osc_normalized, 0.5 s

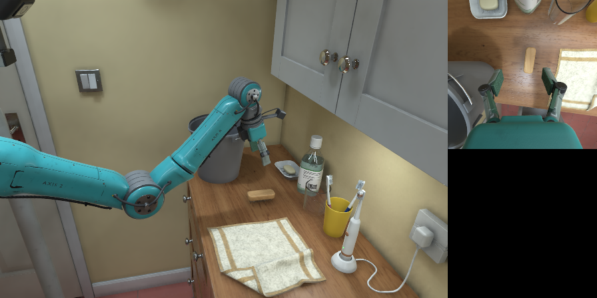R 1038 220 1036, 31 12 -94, 12 -99 -9, 74. Camera 725 -588 1493, 21 87 -45, 97 -22 2

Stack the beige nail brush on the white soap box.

[0.007, -0.076, -0.445, -0.022, 0.307, -0.144, -0.48]
